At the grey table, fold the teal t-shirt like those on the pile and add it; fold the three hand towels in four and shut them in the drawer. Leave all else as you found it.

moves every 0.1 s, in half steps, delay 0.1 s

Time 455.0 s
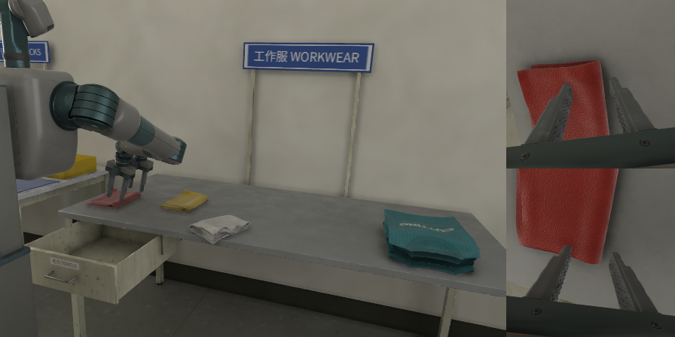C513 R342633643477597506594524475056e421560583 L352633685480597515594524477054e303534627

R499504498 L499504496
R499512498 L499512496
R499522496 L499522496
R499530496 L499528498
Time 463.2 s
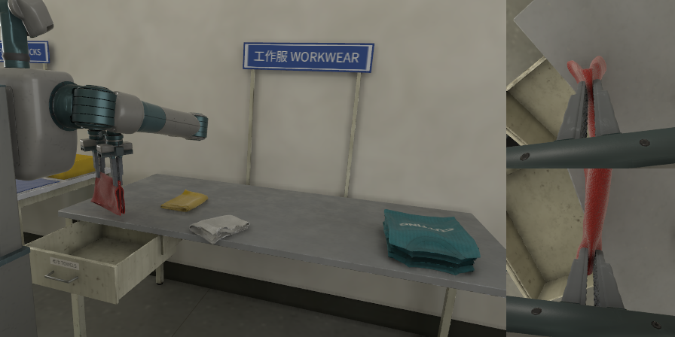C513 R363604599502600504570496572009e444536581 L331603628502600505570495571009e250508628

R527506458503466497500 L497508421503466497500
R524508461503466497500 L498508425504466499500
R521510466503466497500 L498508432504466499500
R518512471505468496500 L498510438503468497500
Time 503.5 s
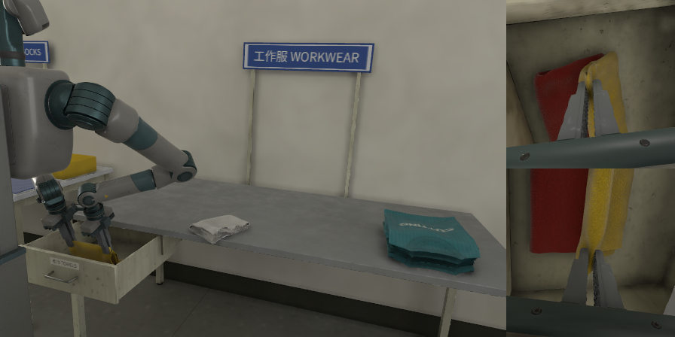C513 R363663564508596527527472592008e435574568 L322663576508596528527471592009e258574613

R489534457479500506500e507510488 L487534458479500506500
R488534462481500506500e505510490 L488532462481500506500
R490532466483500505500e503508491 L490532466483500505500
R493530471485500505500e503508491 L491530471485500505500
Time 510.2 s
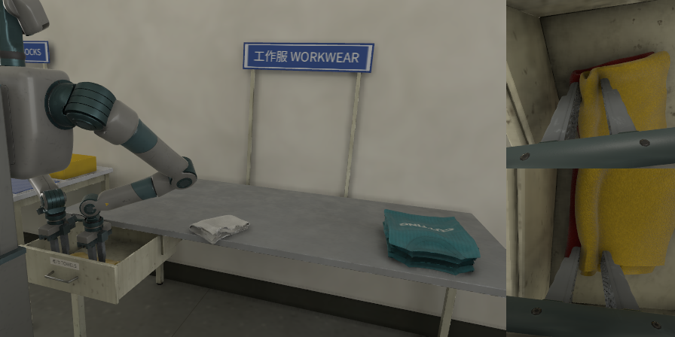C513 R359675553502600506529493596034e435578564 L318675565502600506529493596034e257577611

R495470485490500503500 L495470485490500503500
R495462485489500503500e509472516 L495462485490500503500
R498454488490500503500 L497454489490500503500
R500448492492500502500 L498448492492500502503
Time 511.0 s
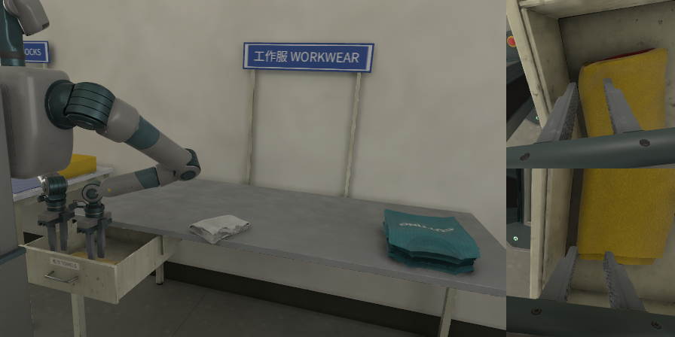C513 R359660550499600497528503596038e439568569 L318660563500600497529503596037e256567617

R512424526496498501500e519432528 L512424526497498503500
R517422535496498501504e523424527 L516422533497498503500
R519426542496498501500 L518426538
R523432548496496501500 L521432542496496501503e504432528
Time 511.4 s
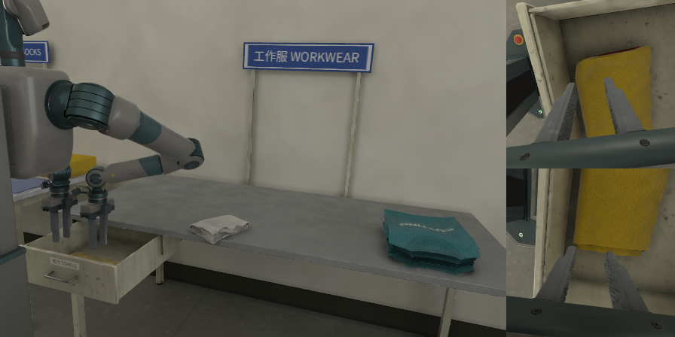C513 R361647555498600495527505596042e443556573 L320647567498600495528505596040e257557622

R528438550498490501500 L525438541498490501500e505438524
R533442555502484499503 L531442541502484499500
R543446560504480499500 L539446538504480499500
R553448564504480499500 L545448539504478501504
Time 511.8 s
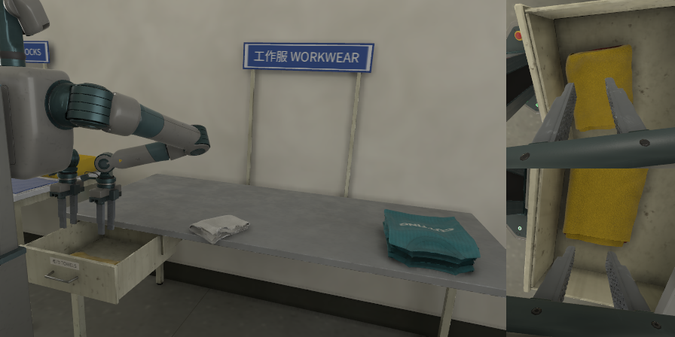C513 R366637564498600495521506598045e448543575 L324637575499600494521506598043e258548625

R561452570504478499500 L555452538504478501500
R567454572506478498503 L562454538506478500500
R571460575506478498500e551428474 L567460536506478498500
R572466574504478499500e548436471 L571466535506478498503
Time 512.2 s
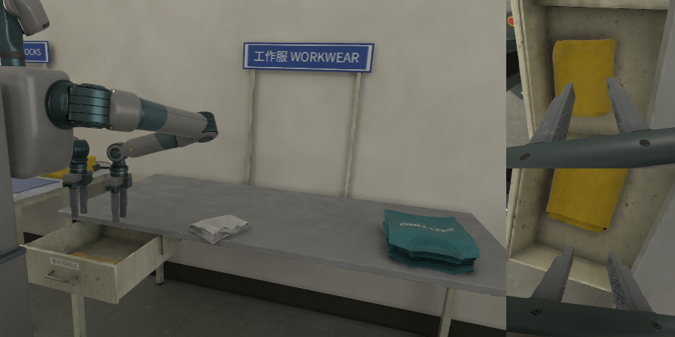C513 R376629577499600497508503600048e457531571 L333629581499600497508503600047e265543628

R573474576504476499500e541446471 L571474533504478499500
R572482574504476499500e536454473 L572482533504476499500
R571488570499472498500 L572488531499472498500
R568492567494470495503 L573492528494468495500
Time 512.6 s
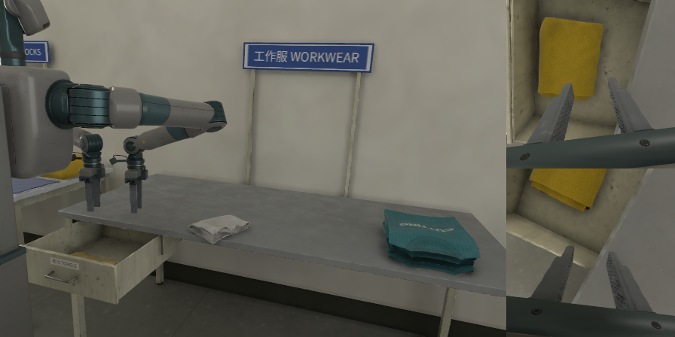C513 R389625590500600499494501600048e463522567 L346625588500600499495501600050e274542628

R568494565490468495500 L575494526490468495500
R568494565490466495500 L574496524489466493500
R567494563490466495500 L577496521490468495500
R566496561490468495500 L579496518490468495503
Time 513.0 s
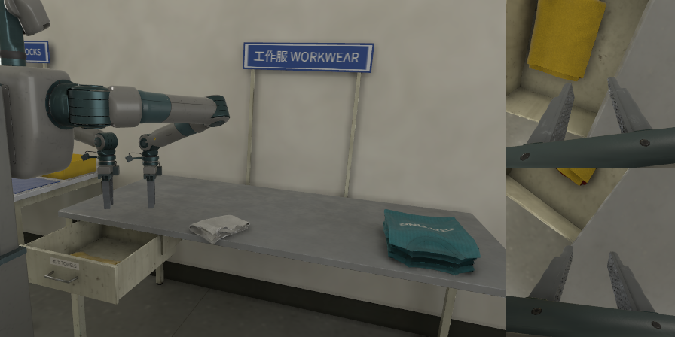C513 R399624600502600494478506597051e464519566 L357624592502600494478506597050e279543628

R566496560490470495500 L580496516490468495500e544512493
R563496558490470495500 L577496514490470495500e544510493
R560494555493470496503 L577496514492472494500e543512491
R557494552493472496500 L575496513492472494500e543514489
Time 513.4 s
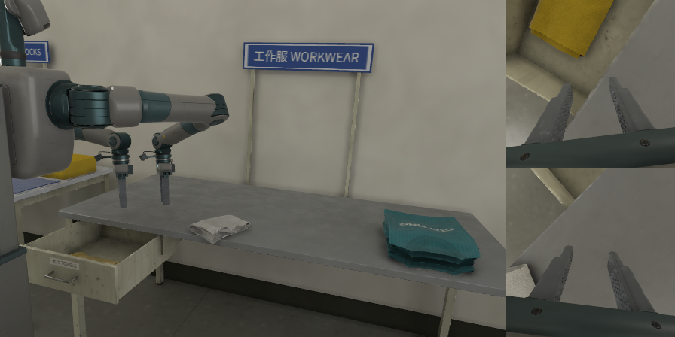C513 R411624611507599489460513591051e462518568 L371624595506599489460513591053e286545627

R554496548493474496500 L574498511492474494500e547512488
R551496545492476494500 L572498510493476496500
R548498542493478496500 L567498509494478495500
R543496539494480495500 L563496508494478495500
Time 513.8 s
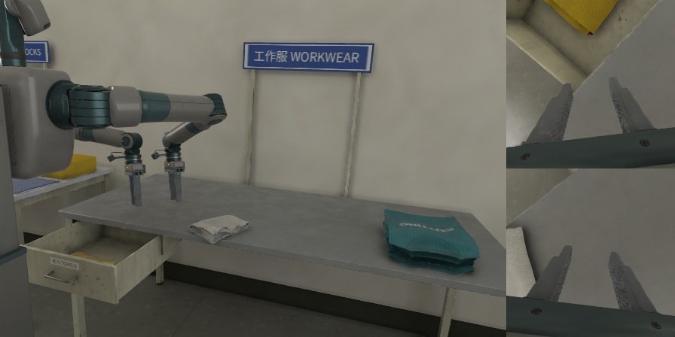C513 R422624621511598485445519582054e459518570 L385624598511598485446519582053e296547624

R539498534495482497500 L557496508494480495500
R534496529497482497500 L552496507494484495500
R528498525497486497500 L543498506497486497500
R523498520497488497500 L537498504497488497500
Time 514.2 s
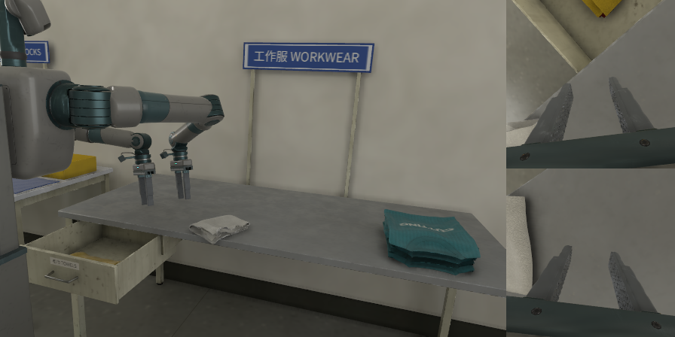C513 R429623627514597483437522574054e457519572 L395623599515597482437523574053e302549622

R514498512 L523498501
hold
hold
hold
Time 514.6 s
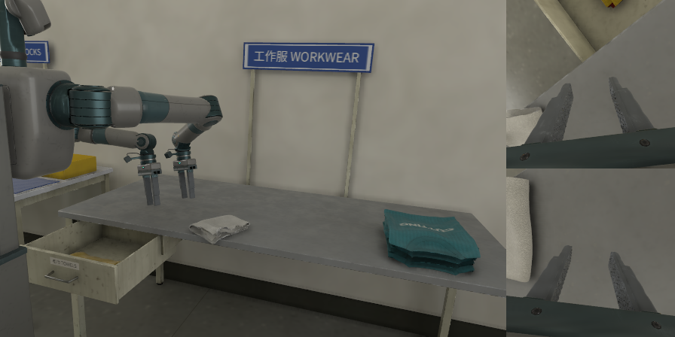C513 R431624629516597482434524571054e456520573 L400623600516597482434524571053e305549621

hold
hold
R496498499
L496498501
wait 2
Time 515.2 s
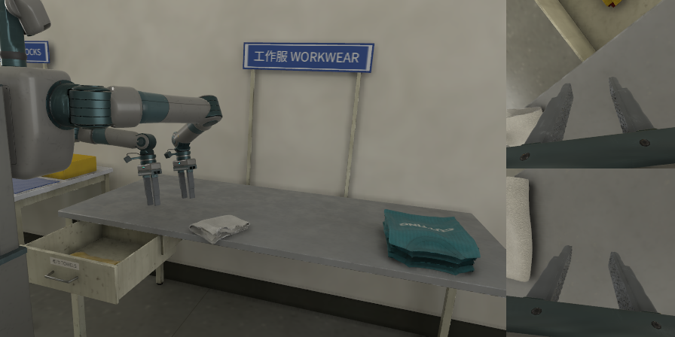C513 R431624629516597482434524572054e456520573 L400623600516597482434524571053e304549621

hold
hold
B500497500
B500487500
R499498498 B500473501
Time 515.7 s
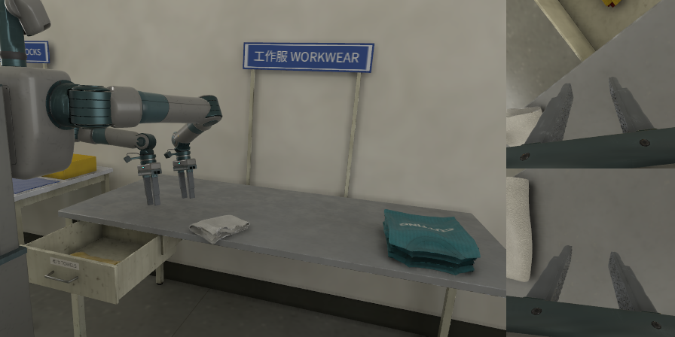C513 R432623629516597482434524571054e458520573 L400623600517597482434524571053e306549621

B500460501
R509500495 L508500493 B500450500
B500444500
B499442501
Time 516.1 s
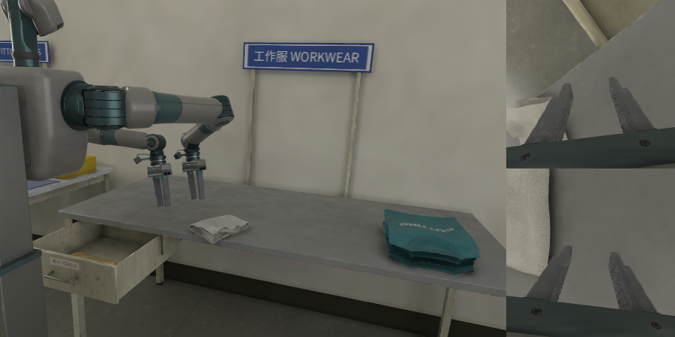C513 R449623624516597482434524571054e478520567 L418623595517597482434524571053e326549615

B499444501
B500449501
B500457500
B500469500
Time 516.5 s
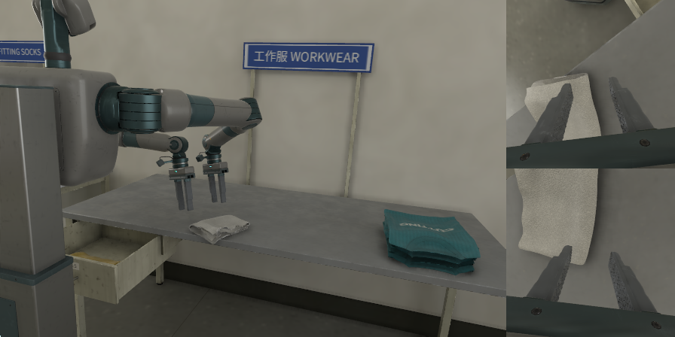C513 R472623617516597482434524571054e498520561 L440623588516597482434524571053e346549608

B500482500
hold
hold
hold
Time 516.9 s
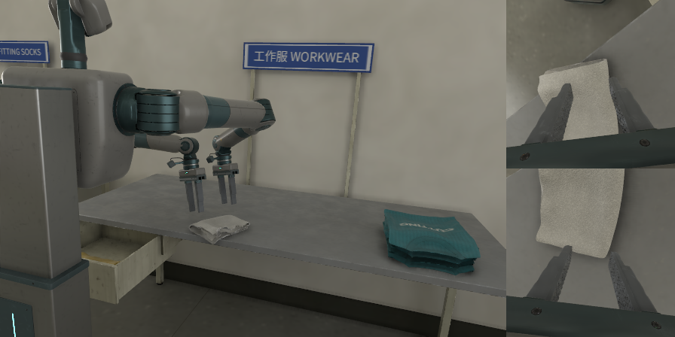C513 R478624615516597482434524571054e503520560 L447624586516597482434524571053e351549607

hold
hold
R503500497
hold
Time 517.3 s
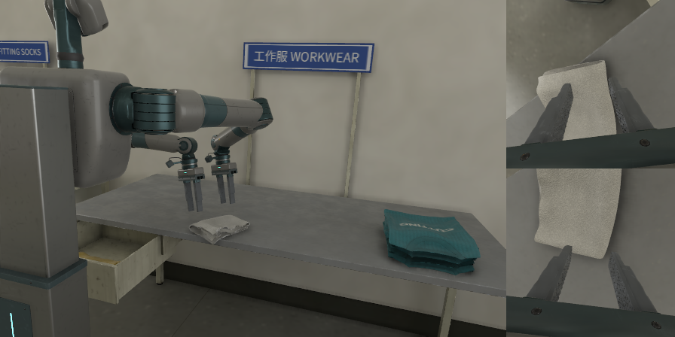C513 R478623615516597482434524571054e503520560 L446623586516597482434524571053e351549607

hold
hold
hold
hold
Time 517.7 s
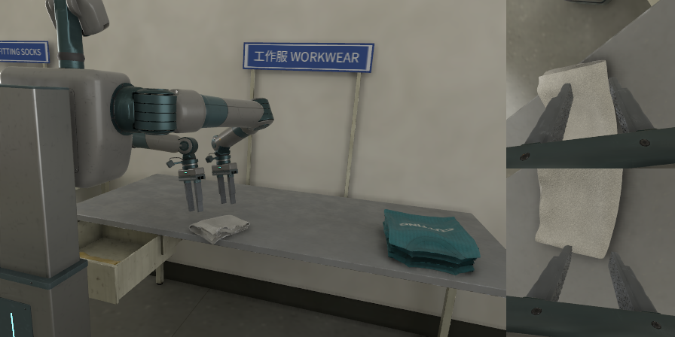C513 R477623616516597482434524571054e503520560 L446623586517597482434524571053e351549607

hold
R498504499 L498504499
R498510499 L498510499
R497518497 L498520501
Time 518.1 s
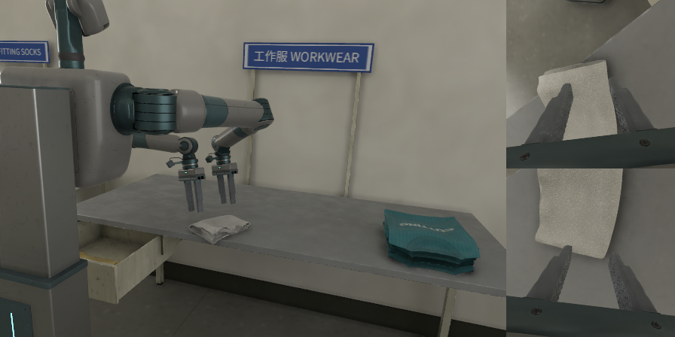C513 R478624616516597482434524571054e503520560 L446624586516597482434524571053e351550607

R498524499 L500526500
R498532499 L500532500
R498536499 L502536499
R497538497 L502538499
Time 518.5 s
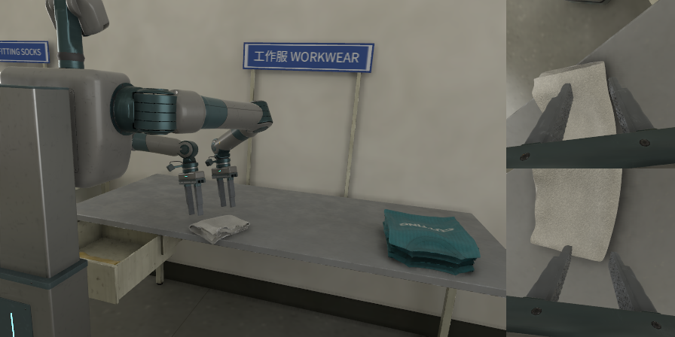C513 R478629616516597482434524571054e502524560 L447629586516597482434524571053e352553606

R498538499 L502540501
R498538499 L501540502
R497540497 L500540500
R497536497 L500536500
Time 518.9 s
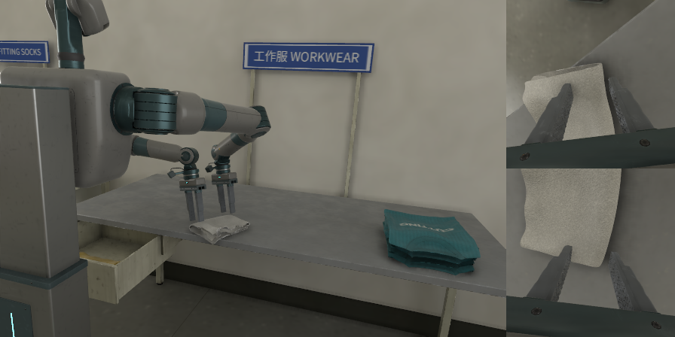C513 R478636615516597482434524571054e500529561 L447636587516597482434524571053e352557604

R498532499 L500532500
R498526499 L500526500
R498520499 L499522498
hold
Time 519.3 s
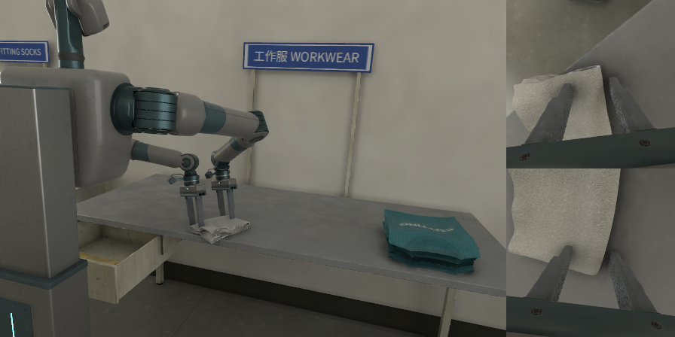C513 R477642615516597482434524571054e499532561 L448641587517597482434524571054e353560602

hold
R498502499 L498504501
hold
hold
